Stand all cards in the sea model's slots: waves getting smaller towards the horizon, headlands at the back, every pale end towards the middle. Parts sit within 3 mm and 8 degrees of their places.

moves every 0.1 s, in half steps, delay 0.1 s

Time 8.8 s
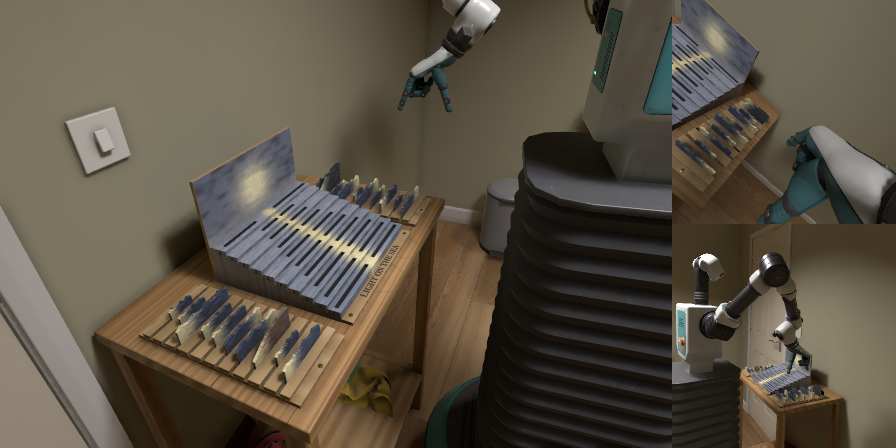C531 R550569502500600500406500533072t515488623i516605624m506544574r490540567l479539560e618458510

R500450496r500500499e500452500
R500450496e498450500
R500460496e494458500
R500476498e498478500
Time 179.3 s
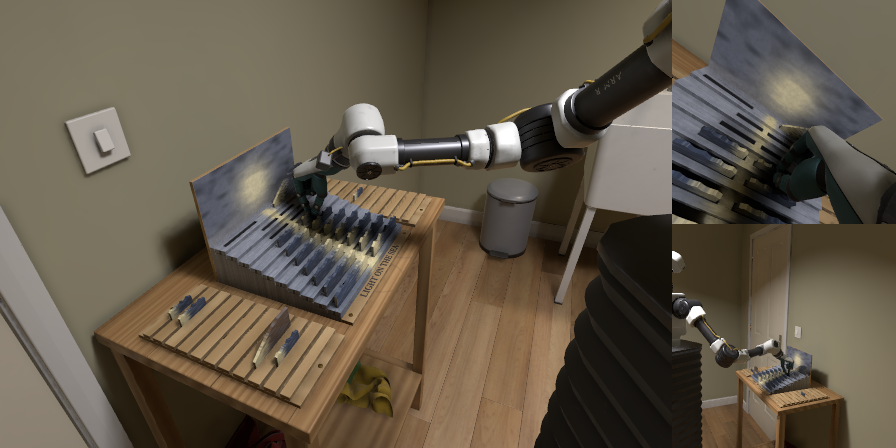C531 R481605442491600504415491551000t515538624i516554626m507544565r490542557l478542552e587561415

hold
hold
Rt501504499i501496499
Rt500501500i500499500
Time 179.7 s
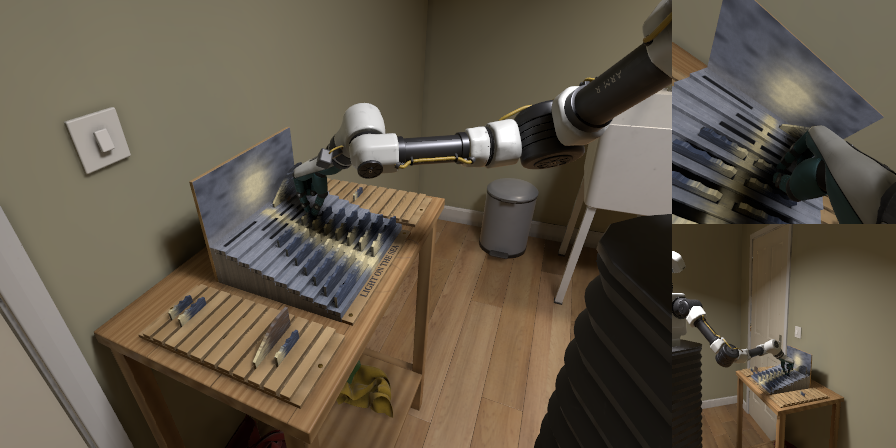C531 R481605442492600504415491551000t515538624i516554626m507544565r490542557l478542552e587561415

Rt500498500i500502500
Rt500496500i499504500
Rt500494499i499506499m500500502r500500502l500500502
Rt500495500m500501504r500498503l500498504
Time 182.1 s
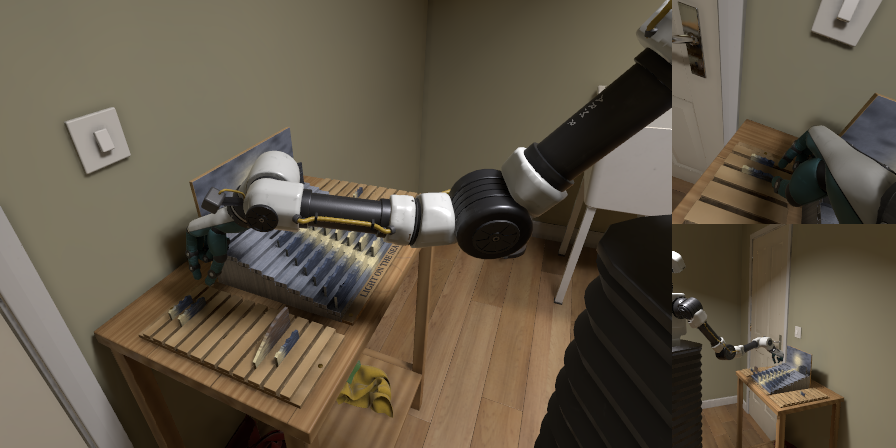C531 R434608385476593474415493553004t515533624i515561626m506544574r490541566l478539559e546570368

R483542483500504496500
R498536494
R502524498
hold
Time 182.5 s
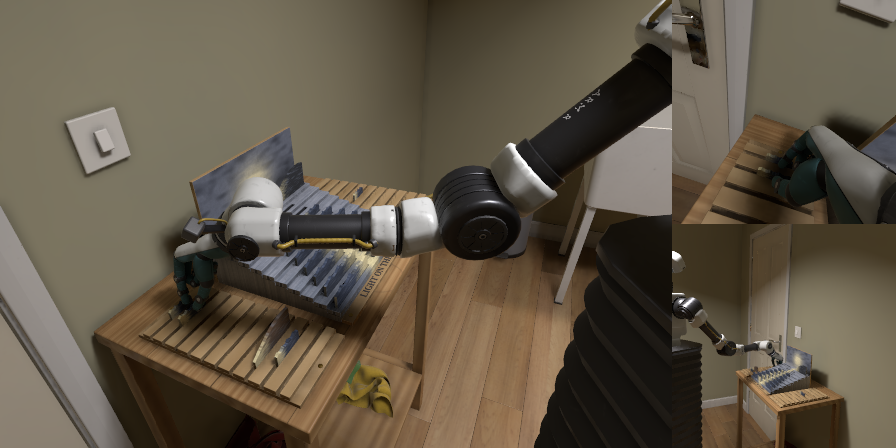C531 R432616383477594474416495554004t515533624i515561626m506544574r490541566l478539559e542567365

hold
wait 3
R504496500
hold
R504496500
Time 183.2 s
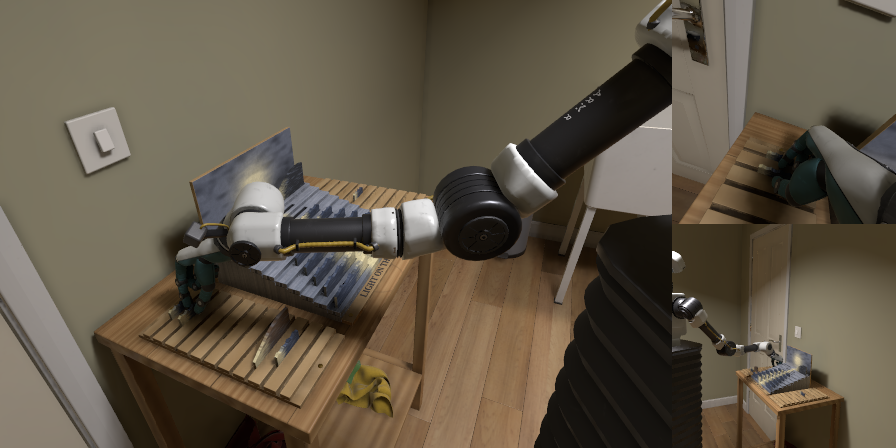C531 R432617383477594474416494554004t515533624i515561626m506544574r490541566l478539559e542567365

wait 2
Rt500504500i501494500
hold
Rt500504500i501493500
Rt500504500i501494499
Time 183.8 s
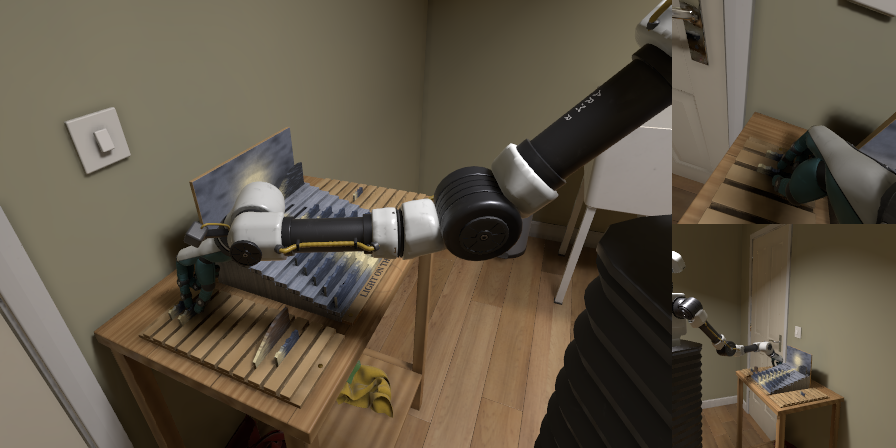C531 R432617383477594474416494554000t515536624i516556626m506544574r490541566l478539559e543567365

Rt500504500
Rt500502499
Rt501506498i501493498m501500498r500500498l501500499
Rt501507497i501491497m501500497r500500497l501500497
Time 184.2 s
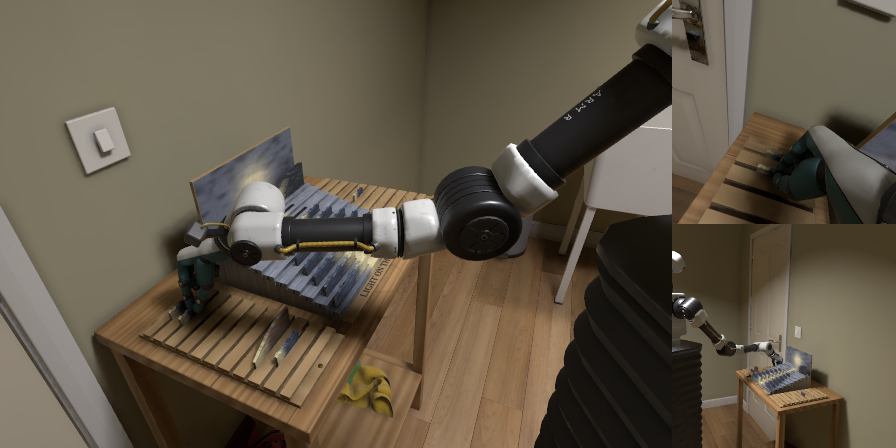C531 R432617383477594474416494554000t515537625i517554626m506544574r490541566l478539559e543567365

R502488498m500500497
R502472498t501507498m500500497r500500497l501500497
R508452503m500500497r500500497l500500498
R519434514500498502500m500500497l500500498
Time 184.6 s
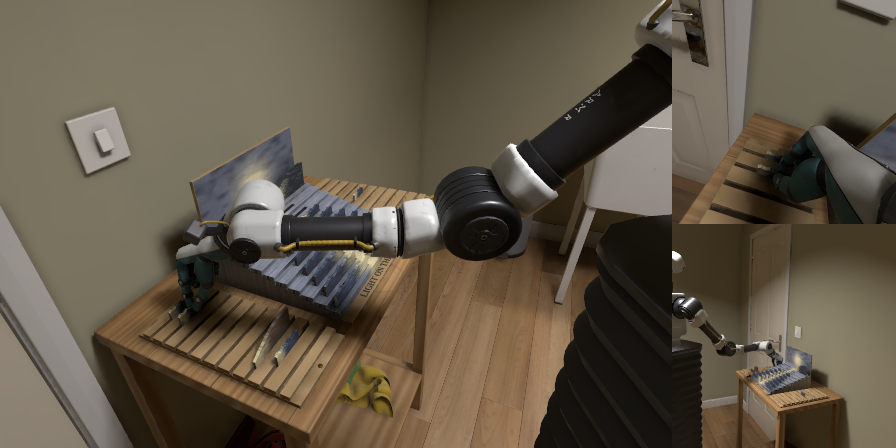C531 R432614383477594474416494554000t515537624i516552626m506544570r490540562l479539556e543568365

R535426535502496502500m500500497r500500497l500500498
R551424558504496500500
R562434573506498498500m500500497r500501498l500501498
R569446585506500498500
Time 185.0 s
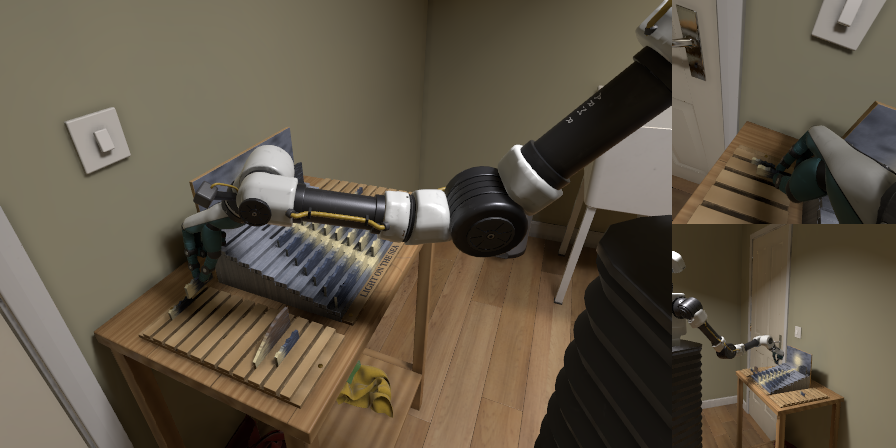C531 R439600392477594475415493552000t515537624i516552626m506544567r490540559l479539554e550571376

R572464592506500496500
R575476602506502496500i501493498m500501499r499501499l500501499
R577486612505502494500
R577492614505502494500
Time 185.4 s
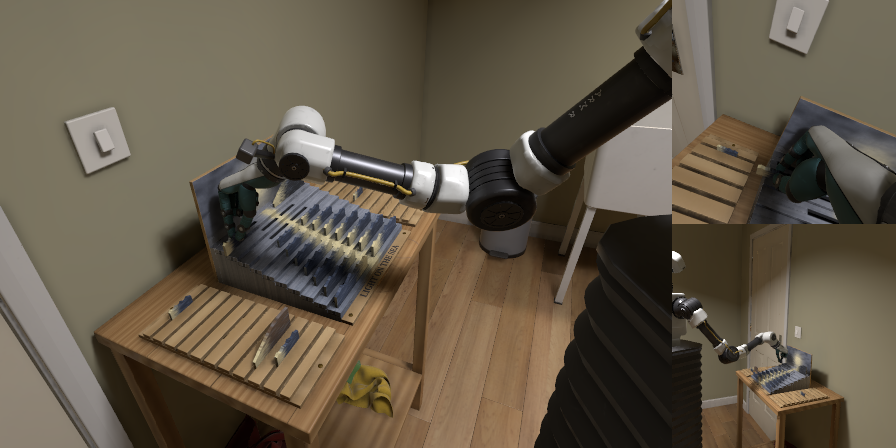C531 R453594411479596480415493553000t515537624i516553626m506544565r490542558l478541552e563570395

R577494614505504494500
R577498612506504496500
R572500600
R561500585500498500500
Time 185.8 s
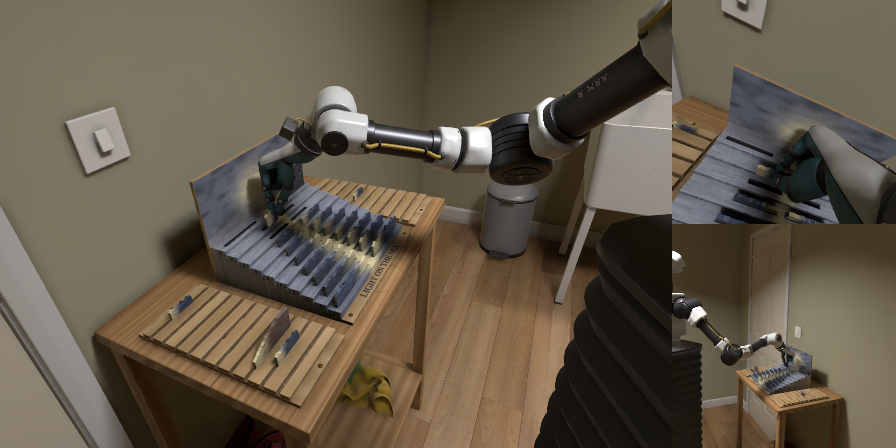C531 R468594434482597483416494555000t515537624i516553626m506545565r490542558l478541552e579559416

R543504557
R522516528498498502500
R506522505
hold
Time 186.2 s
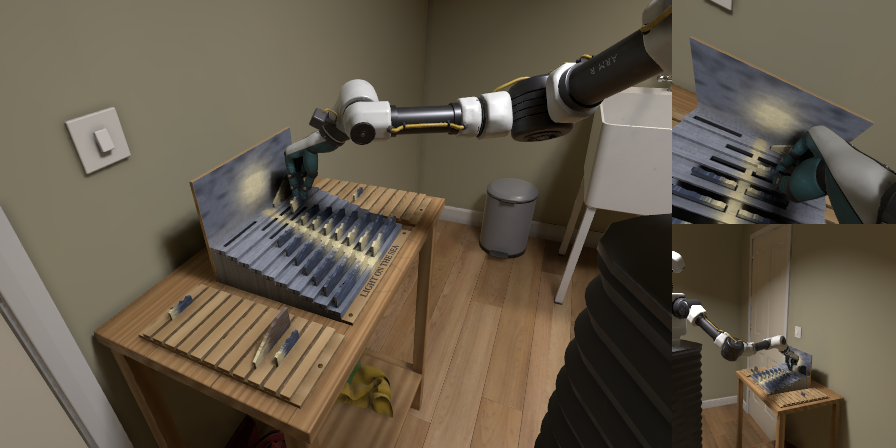C531 R476597444482597482416494553000t515537624i516553626m506545565r490542558l478541552e585553422

hold
hold
hold
R498496496508502497500
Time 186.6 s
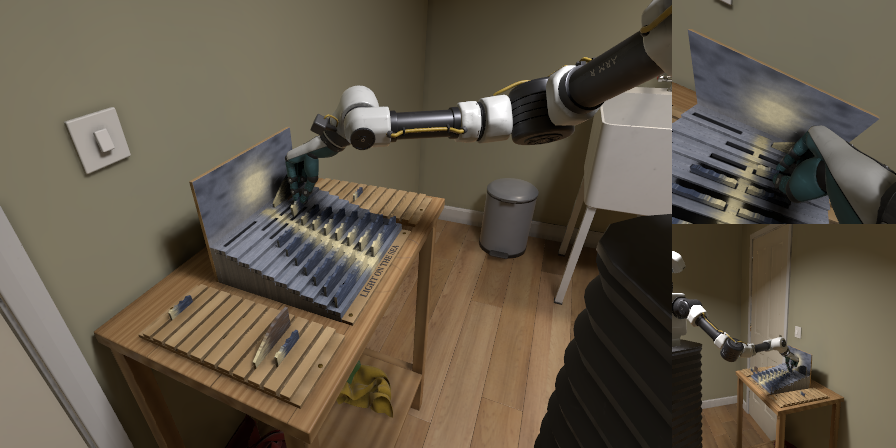C531 R475598444482597482416494553000t515537624i516553626m506545565r490542558l478541552e585553422

R496496494514504495500
R496498494512504495500
R498500496
R500504498
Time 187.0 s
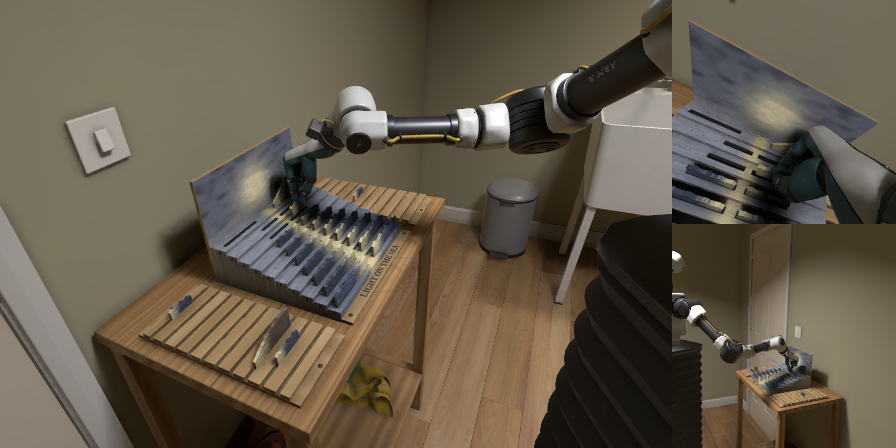C531 R475598444484598489417493555000t515537624i516553626m506545565r490542558l478541552e583556419

R502504498
R502504498
R502506498
R500510498
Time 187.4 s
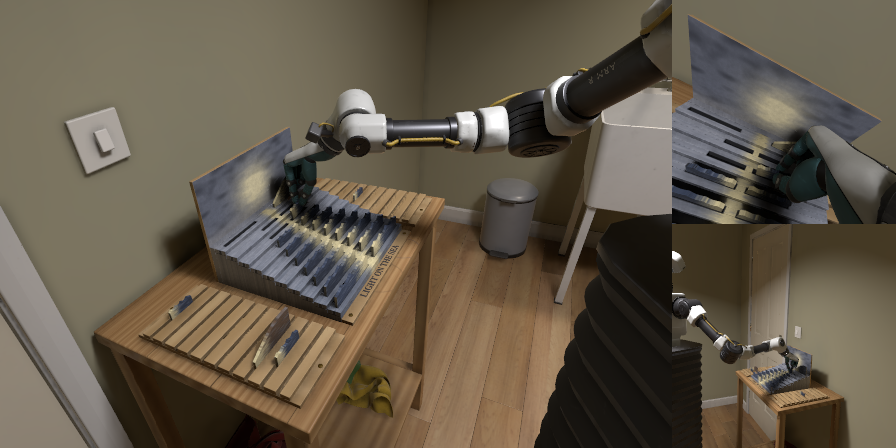C531 R475600444484598489417493555000t515537624i516553626m506545565r490542558l478541552e582557418

R500510496
R498506494
R497500492498500502500
R500500496490500505500
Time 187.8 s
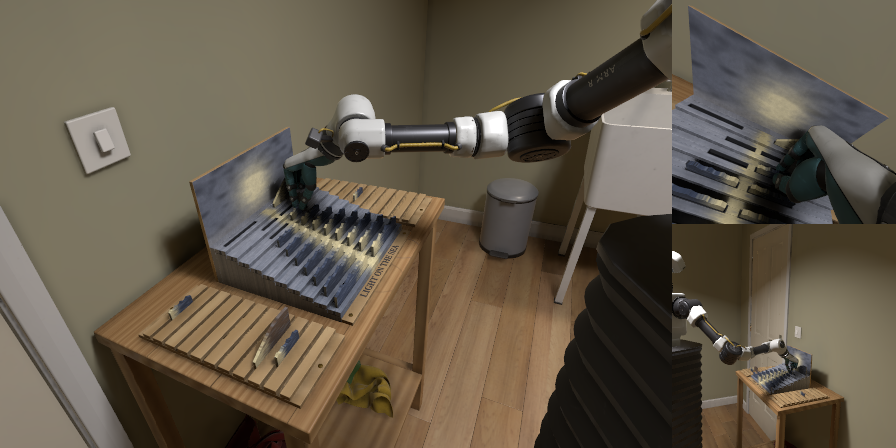C531 R474602443484598488417493555000t515537624i516553626m506545565r490542558l478541552e582559417

R504502502483500509500
R507504507477500512500
R507506507477500512500
R504502504485500507500
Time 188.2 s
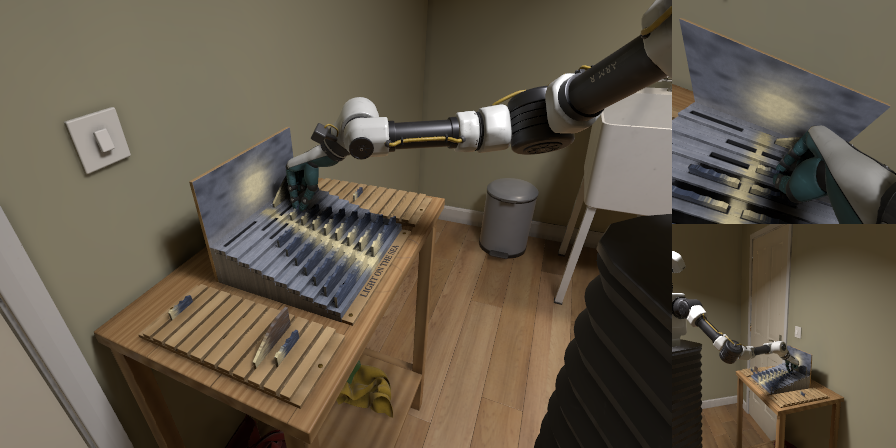C531 R475603444478595477417494555000t515537624i516553626m506545565r490542558l478541552e584556419

R502498500
hold
hold
hold
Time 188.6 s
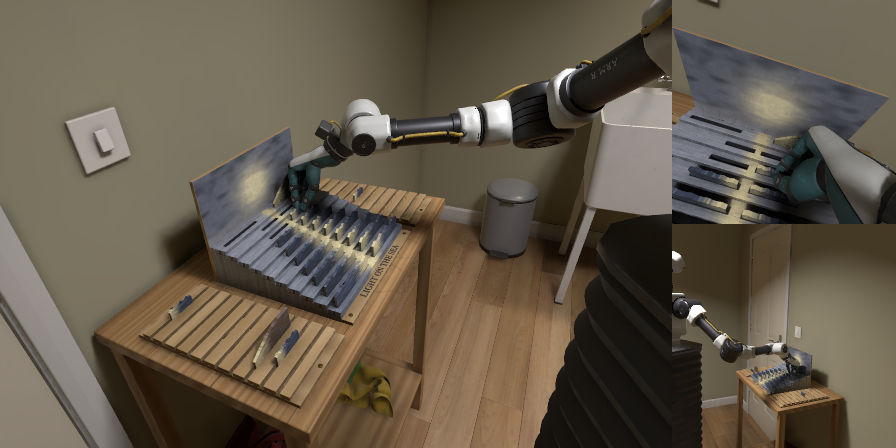C531 R475603444476593472417495556000t515537624i516553626m506545565r490542558l478541552e585554421

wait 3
R500496496t501504499i501496499
Rt500501500i500499500
Rt500498500i500502500
Rt500496500i499504500
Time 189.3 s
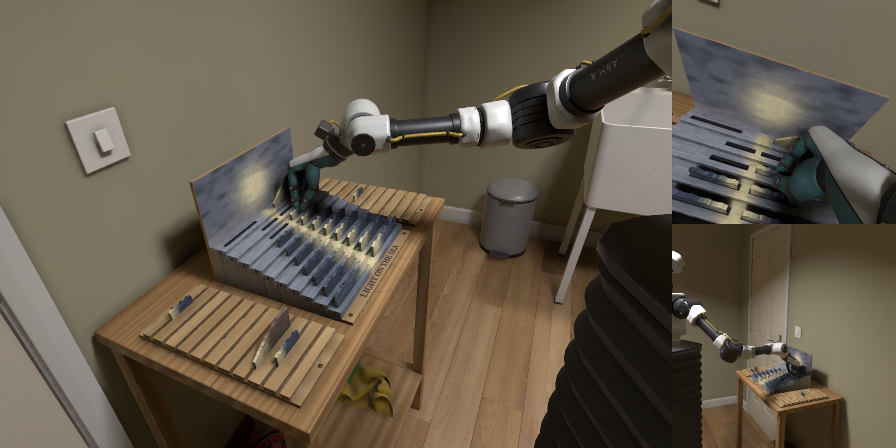C531 R474603444476593472417495556000t515535625i516553626m506545565r490542558l478541552e585554421

R502496498t500494499i498512500m500499502r500500502l500500502
Rt500494500i498515500m500499505
Rt500498500i499510498m500500506r500499506l501498505
Rt500502500i499508498l500499503
